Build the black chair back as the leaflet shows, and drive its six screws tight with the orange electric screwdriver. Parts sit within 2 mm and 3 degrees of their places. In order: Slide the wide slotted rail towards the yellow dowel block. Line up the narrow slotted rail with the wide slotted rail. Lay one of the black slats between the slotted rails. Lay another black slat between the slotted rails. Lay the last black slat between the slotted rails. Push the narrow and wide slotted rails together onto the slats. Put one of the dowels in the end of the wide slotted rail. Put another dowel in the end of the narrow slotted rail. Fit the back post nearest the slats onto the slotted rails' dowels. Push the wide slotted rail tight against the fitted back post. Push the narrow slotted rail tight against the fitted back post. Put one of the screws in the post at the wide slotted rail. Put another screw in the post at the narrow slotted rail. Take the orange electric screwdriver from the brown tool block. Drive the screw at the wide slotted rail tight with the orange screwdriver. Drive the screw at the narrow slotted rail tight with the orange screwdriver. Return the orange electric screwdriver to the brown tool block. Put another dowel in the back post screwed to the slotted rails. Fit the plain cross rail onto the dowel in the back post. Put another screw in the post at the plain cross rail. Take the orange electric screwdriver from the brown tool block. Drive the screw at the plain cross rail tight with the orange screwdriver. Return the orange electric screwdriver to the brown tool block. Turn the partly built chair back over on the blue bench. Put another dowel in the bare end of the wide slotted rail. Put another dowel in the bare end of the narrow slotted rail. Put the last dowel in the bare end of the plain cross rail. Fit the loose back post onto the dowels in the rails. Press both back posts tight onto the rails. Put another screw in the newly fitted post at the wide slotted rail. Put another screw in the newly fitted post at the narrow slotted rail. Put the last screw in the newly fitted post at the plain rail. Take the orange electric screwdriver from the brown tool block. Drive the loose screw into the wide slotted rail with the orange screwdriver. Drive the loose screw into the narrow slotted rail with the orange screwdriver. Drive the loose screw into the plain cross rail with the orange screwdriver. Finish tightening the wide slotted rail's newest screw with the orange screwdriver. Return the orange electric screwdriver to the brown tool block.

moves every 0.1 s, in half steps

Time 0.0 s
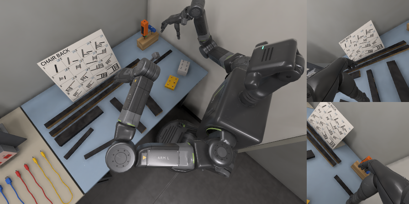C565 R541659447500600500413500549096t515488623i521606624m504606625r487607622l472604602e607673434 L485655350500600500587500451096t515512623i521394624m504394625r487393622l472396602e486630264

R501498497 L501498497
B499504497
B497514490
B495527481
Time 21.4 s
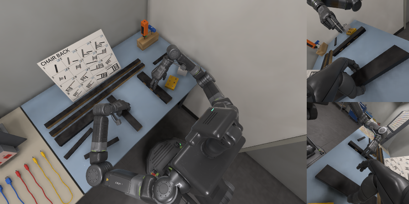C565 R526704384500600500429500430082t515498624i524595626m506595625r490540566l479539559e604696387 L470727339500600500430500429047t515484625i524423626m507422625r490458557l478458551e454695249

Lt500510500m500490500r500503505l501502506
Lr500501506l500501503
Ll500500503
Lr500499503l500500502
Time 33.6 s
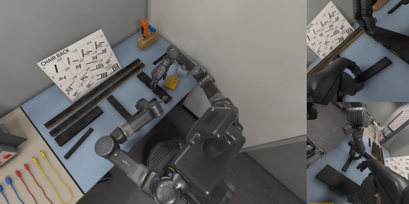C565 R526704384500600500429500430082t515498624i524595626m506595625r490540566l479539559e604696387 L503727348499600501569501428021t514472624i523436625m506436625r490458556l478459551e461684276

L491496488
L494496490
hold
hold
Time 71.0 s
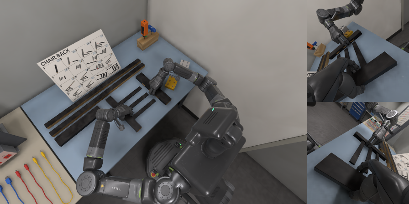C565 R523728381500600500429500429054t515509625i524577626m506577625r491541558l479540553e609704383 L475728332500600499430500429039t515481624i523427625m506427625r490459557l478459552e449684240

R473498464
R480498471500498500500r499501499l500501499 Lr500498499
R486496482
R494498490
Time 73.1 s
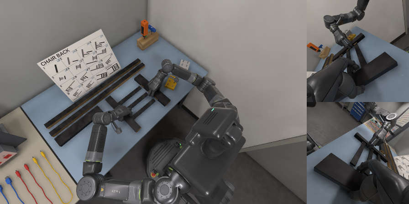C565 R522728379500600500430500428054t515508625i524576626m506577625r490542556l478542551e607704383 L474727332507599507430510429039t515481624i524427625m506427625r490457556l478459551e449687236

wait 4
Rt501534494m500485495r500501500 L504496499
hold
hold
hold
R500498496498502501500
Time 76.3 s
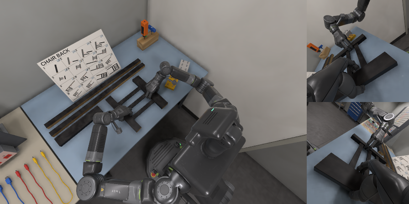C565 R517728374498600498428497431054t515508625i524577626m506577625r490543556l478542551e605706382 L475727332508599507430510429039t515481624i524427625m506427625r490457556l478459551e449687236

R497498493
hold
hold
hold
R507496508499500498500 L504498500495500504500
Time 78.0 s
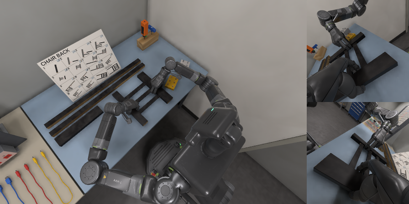C565 R526728384500600499428499430054t515508625i524576626m506577625r490543556l478542551e611703383 L485727342503600501430503429039t515482624i524428625m506428625r490457556l478459551e450685250

Rt500509500i499496499m500496499 Lt500491499i500504499m500504499
Rt500499500i500501500m500501500 Lt500501500i500499500m500499500
Rt500499500 Lt500501500i500499500
Rt500499500i500502500m500502500 Lt500501500i500498500m500498500
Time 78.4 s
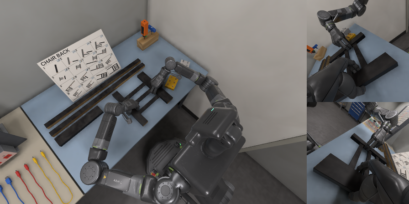C565 R526728384500600499428499430058t515505625i524578626m507578625r490543556l478542551e611703383 L485727342503600502430503428043t515484625i524426625m506426625r490457556l478459551e450685250

Rt500499500i500503500m500502500 Lt500501500i500498500m500498500
Rt500496500i500507500m500507500r500499501l500499501 Lt500505500i500494500m500494500r500501501l500501501
Rt501491500i500514500m500513500r500500503 L499498498t500509499i500490500m500490500r500501502l501502503
Rt500493500r500498506l501498505 Lt500507500m500492500r500502506l501502505
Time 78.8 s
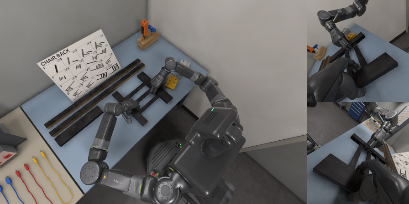C565 R526728384499600499428499430075t515498625i524588626m507588625r490543558l478541552e611703383 L485727342503600502430503428057t515490624i524418626m506418626r490458557l478460553e450685250

Rt500498500r500499503l501499504 Lt500503500r500501504
Rt500503500r500497504 Lt500499500r500501507
Rt500504500r500498504l500500502 Ll500500502
hold
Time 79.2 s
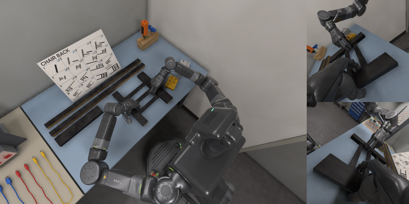C565 R526728384499600499428499430078t515500625i524593626m507592625r490540563l479540556e611703383 L485727342503600501430503428060t515491624i524416625m506416625r490459564l479461556e450685250

Rl500500502 Lr500500502l500500502
Rt500501500r500501501l500500502 Ll500500502
Rr500501501
Rr500501501l500500502
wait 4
L499498498
hold
hold
hold
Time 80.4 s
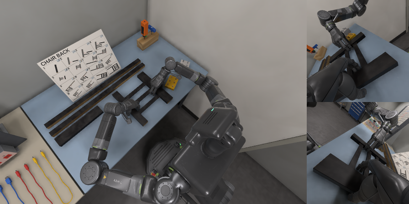C565 R526728384500600499428499430076t515501625i524593626m507592625r490540566l478539559e611703383 L485727342503600501430503428060t515491624i524416625m506416625r490459566l478461559e450685250

R499470498 L501472497
R499446498 L501446497
R501438497 L499438498
R501450497 L501452497
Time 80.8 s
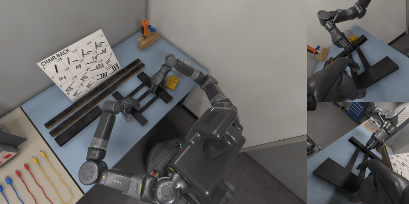C565 R526720384499600499428499430076t515501625i524593626m507592625r490540566l478539559e609701385 L485719342503600502430503428060t515491624i524416625m506416625r490459566l478461559e450682251

R502468499 L501470497
hold
hold
hold
Rm500499500
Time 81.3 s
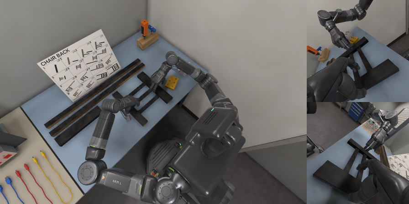C565 R526716384499600499428499430076t515501625i524593626m507592625r490540566l478539559e609699386 L485716342503600501430503428060t515491624i524416625m506416625r490459566l478461559e449680251

Rt500497500i498504500m499488499
Rt500492500i495509500m498468484
Rt500488499i493511499m499455461
Rt500490498i493508498m501466454
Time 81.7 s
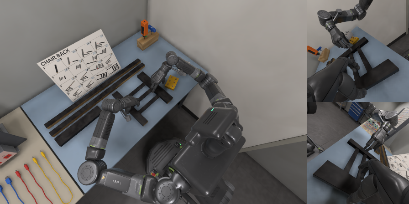C565 R526716384500600499428499430070t515491624i518603625m505551599r490540566l478539559e609699386 L485716342503600501430503428060t515491624i524416625m506416625r490459566l478461559e449680251

hold
hold
Rm500499495
hold
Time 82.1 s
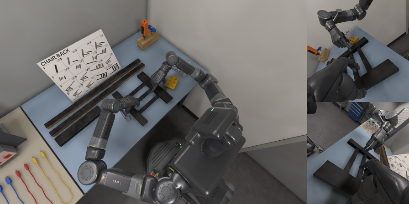C565 R526716384500600499428499430071t515488623i515606624m506544575r490540566l478539559e609699386 L485716342503600501430503428060t515491624i524416625m506416625r490459566l478461559e449680251

R485496495499500498500t500510501i500495501 L492496497501496502500t500505500i500495500m500494500
R461494488496504495500t500516502i500489502 L476494493502486506500t500508500i500492500m500492500
R430490481491508493500t500516501i500488501 L457494489503476507500
R409488476487512490500t500512500i500487500 L444494484504470509500
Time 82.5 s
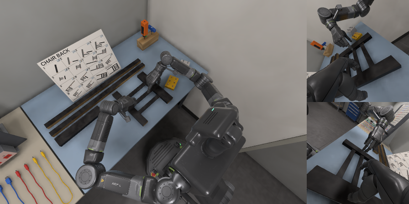C565 R516715382503600494426498433050t515504625i515594625m506543574r490540566l478539559e600699386 L478715341498600503439501421075t515498624i524408625m506409625r490459566l478461559e449679247

R396484472487512488500t500511500i500489500 L437492482504466511500
R392484472487514488500t500513500i500488500 L435492483504464511500e492480458
R392486472487514488500t500514500i500487500 L437492482504464511500
R393486474487514488500i500488500 L438490484503466512500
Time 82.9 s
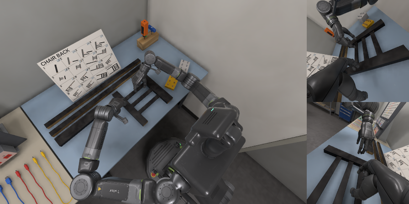C565 R493713376512598482419499441027t515519625i515578625m506543574r490540566l478539559e577694382 L464714338489599504462500408076t515499624i524408625m506408625r490459566l478461559e447676239

R395486473486514491500t500508500i500488500 L449492486503472512500
R397488474487514490500t500508500i500489500 L464494491503478507500
R412490479488512492500t500505499i500493499m500500499l501500500 L481496495502486506500
R435490483491508495500t500499500i500498500m500501500 L493496498
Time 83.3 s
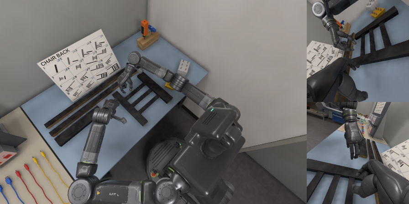C565 R473710371517594472415500448013t515527624i515566625m506543574r490540566l479540559e556684373 L457713336484599504475500403076t515499624i524408625m506408625r490459566l478461559e446675235

R464494491497504497500t500502500i500498500
R486496497t501510498i501490498m500500499r500500499l500500499
R498498501501502502500t500501500i500498500m500499500r499500500l500499500
Rt500506499i500495499
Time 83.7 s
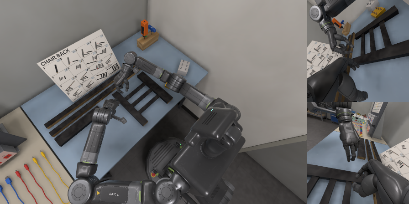C565 R470710370518594471414500449007t516530624i516562625m506543574r490540565l479539559e550680370 L457713336484599504475500403076t515499624i524408625m506408625r490459566l478461559e446675235

Rt499497501i499505501m500500501r500500501l500500501
hold
R504498500
R507498502 L504498500
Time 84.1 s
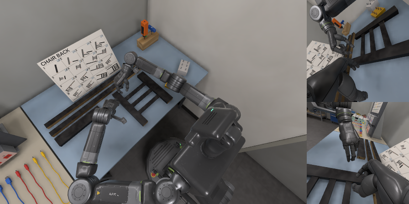C565 R470710371517594471414500449010t515529624i515565625m506544574r490540566l479539560e550680370 L457713336484599504475500403076t515499624i524408625m506408625r490459566l478461559e446675235

Rt500499500
hold
hold
hold
B499500497
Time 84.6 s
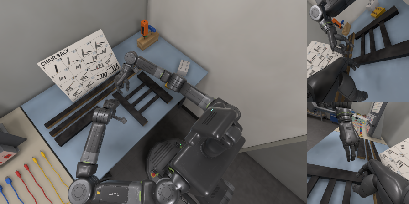C565 R470710371517594471414500449011t515528624i515565625m506544574r490540566l479539560e551680370 L457713336484599504475500403076t515499624i524408625m506408625r490459566l478461559e446675235

B498500487
B495500472
B492500458
B490500446
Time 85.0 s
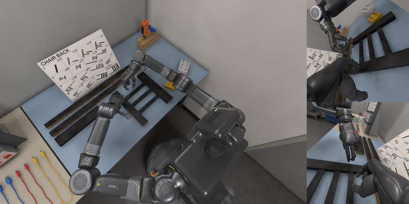C565 R482710378515594469409500458011t515528624i515565625m506544574r490540566l479539560e560680370 L466713345484599505466500406076t515499624i524408625m506408625r490459566l478461559e446675243

R506496498 B488501436
B487501430
B486501426
B487501426
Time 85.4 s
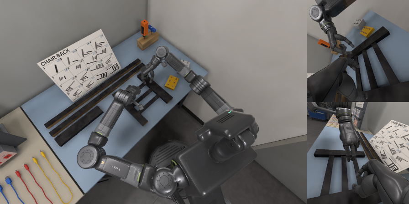C565 R512710391508594467403500478011t515528624i515565625m506544574r490540566l479539560e586681367 L489713362486599509447500415076t515499624i524408625m506408625r490459566l478461559e448675266

B487501430
B488500436
B490500444
B492500455
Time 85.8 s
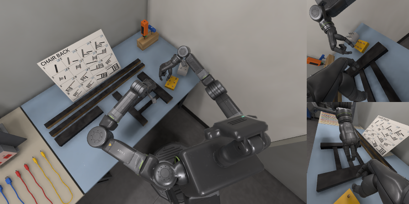C565 R540710397501594466400500496011t515528624i515565625m506544574r490540566l479539560e609681359 L512713372487599511432500426076t515499624i524408625m506408625r490459566l478461559e454675286

B494501469
B497500484
hold
hold
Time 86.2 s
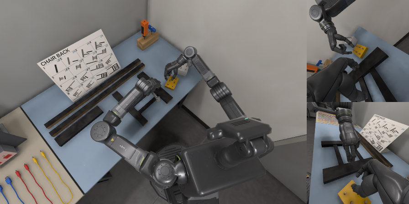C565 R546710397500594466400500500011t515528624i515565625m506544574r490540566l479539560e615680356 L517713374488599512429500429076t515499624i524408625m506408625r490459566l478461559e457675292

hold
hold
hold
R502496495 L500496496
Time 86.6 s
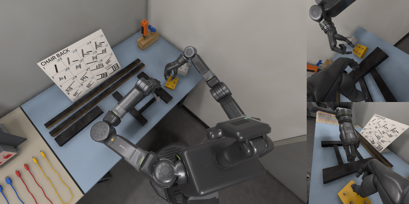C565 R546710397500594466400500500011t515528624i515565625m506544574r490540566l479539560e615681356 L517713374488599512429500429076t515499624i524408625m506408625r490459566l478461559e457675292

R502496493 L500496496
R500498496500498500500 L500496496
R501498497
hold
